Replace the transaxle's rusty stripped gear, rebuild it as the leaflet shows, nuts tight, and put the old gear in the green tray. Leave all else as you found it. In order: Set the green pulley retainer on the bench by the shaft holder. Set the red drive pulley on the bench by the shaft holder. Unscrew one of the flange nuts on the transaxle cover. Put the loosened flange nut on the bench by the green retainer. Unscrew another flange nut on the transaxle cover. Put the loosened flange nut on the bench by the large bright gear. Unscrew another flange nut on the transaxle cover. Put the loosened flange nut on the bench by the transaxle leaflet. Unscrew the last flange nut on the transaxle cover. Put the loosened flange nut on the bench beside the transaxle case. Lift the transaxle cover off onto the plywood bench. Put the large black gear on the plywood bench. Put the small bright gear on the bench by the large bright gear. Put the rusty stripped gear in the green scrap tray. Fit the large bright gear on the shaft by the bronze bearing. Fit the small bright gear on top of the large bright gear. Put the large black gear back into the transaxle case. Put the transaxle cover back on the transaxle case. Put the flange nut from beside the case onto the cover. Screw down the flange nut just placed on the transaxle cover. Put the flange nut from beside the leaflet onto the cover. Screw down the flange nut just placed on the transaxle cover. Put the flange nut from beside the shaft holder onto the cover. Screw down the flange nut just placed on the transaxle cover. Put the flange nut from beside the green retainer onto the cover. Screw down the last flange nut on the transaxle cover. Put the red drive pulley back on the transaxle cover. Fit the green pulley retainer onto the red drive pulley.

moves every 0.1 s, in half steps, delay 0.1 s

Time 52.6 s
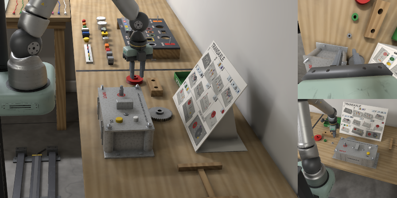C527 R498709707500600500594500534031e434588711

R503490439500576500500
R504494441500574500500
R502496452500560500500
R501496465500542500500
R501498481500522500500
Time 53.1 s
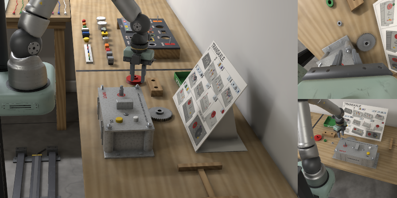C527 R499707693500600500597500474031e434588710

hold
hold
R500500502500500500500
hold
R500502500
R500510500
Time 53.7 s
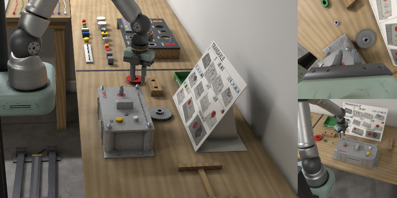C527 R499707690500600500593500464031e435588710

R498522500
R500524500
R500520500
R500514500
R500508500
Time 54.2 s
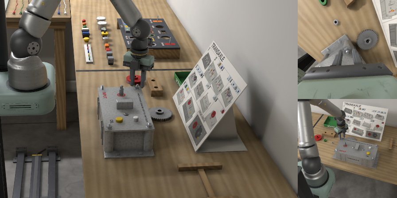C527 R499712691500600500593500464031e438590711

R500504500
hold
hold
R500500500500500500469
hold
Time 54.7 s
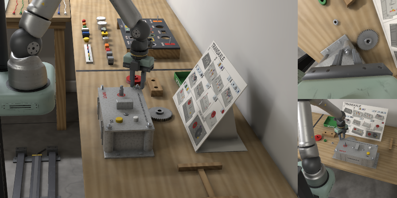C527 R499713691500600500593500464030e439590711

hold
hold
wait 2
R500500500500452500500
R500500500500406500500
R500500500500392500500
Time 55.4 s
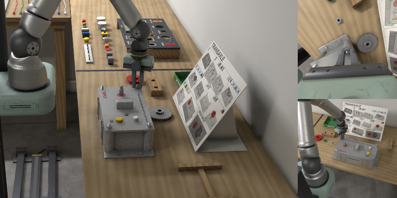C527 R499713691500600500599500489016e439590710

R500500500500390500500
R500500500500390500500
R500500500500390500500
R500500500500392500500
R500500502500392500500
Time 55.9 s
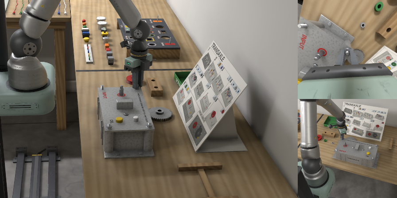C527 R499713690500600500559500581016e439587699

R500500502500390500500
R500500502500390500500
R500500502500392500500
R500500502500390500500
R500500502500390500500
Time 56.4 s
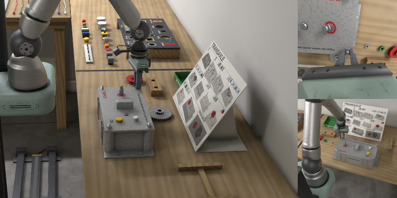C527 R499713690500600500469500595016e440586691

R500500502500392500500
R500500502500392500500
R500500502500390500500
R500500502500390500500
R500500502500390500500e501500479
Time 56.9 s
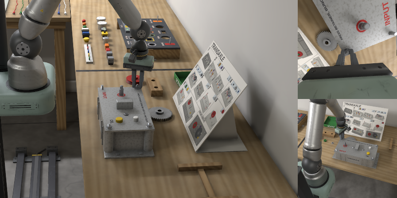C527 R499713690500600500400500509016e440586683

R500500502500390500500
R500500502500392500500
R500500502500392500500
R500500502500398500511
R500500502500436500500
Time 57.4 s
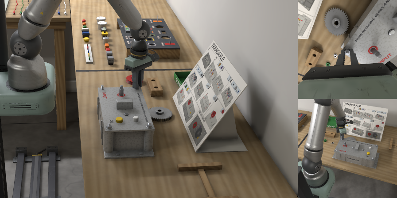C527 R499713690500600500442500419017e441586676

R500500500500478500500
hold
R500500498500510500500
R500500500500550500500
R500500500502592500500
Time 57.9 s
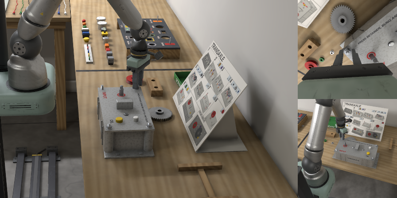C527 R499713691500600500451500413027e441587674

R500500500502610500500
R500500500500614500500
R500500500500614500500
R500500500500612500500
R500500500500612502500
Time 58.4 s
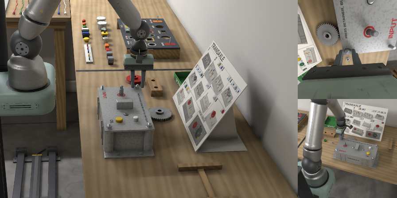C527 R499713691500600500400500499027e440586681

R500500500500614502500
R500500500500614500500
R500500500500612500500e497500536
R500500500500612500500
R500500500500612500500
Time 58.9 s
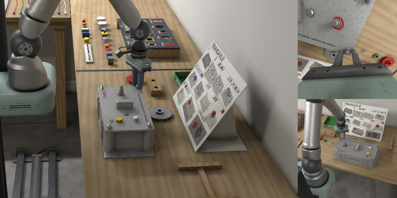C527 R499713691500600500453500588027e440586689

R500500500500614500500
R500500500500614500500
R500500500500614500500
R500500500500612500500
R500502500500612500500
